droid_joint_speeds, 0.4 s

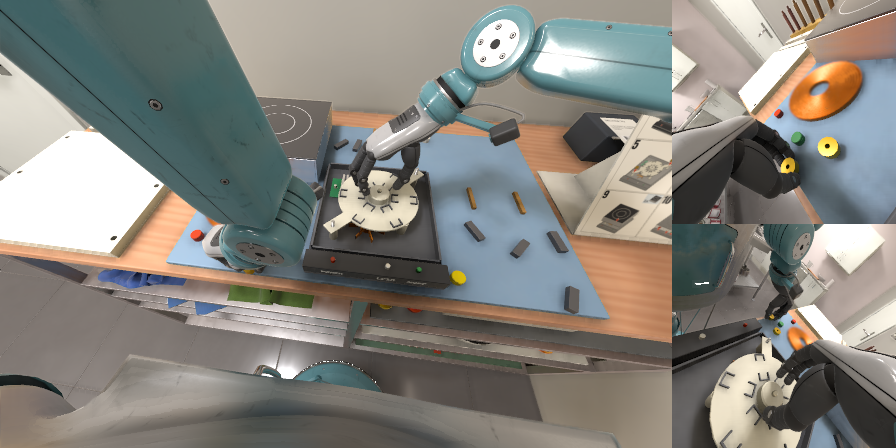R joints 113 31 -98 95 126 -60 -47, 471 -35 94, 0 0 -100, -21 98 0, 43, tips 15 18 124, 24 76 126, 6 76 125. L joints 164 -13 -142 141 124 -48 173, 313 180 30, 0 0 -100, -18 -98 0, 18, tips 15 -31 124, 24 -64 125, 7 -65 125. Torso joints 237. Base. Camera 169 10 389, 57 7 -82, 13 -99 0

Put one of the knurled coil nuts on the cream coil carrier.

[0.26, 0.43, -0.12, 0.33, -0.05, 0.11, 0.39, 0.65, 0.000, 0.006, -0.001, 0.000, -0.007, -0.001, 0.000, -0.004, 0.000, -0.05, 0.31, 0.23, -0.13, -0.06, -0.45, -0.11, 0.96, 0.000, 0.000, 0.000, 0.000, 0.000, 0.000, 0.000, 0.000, 0.000, 0.001, 0.000, 0.000, 0.000]
